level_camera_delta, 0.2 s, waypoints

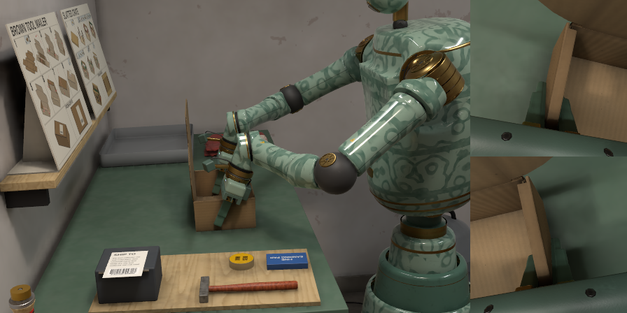R -87 617 1794, -36 93 -2, -7 0 100, 9. L -73 613 1534, -42 91 -3, -7 0 100, 9. Base. Camera 641, -1 28 96, 100 5 0

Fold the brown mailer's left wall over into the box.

R500500498499500500491 L500500502500500500491 B515520501
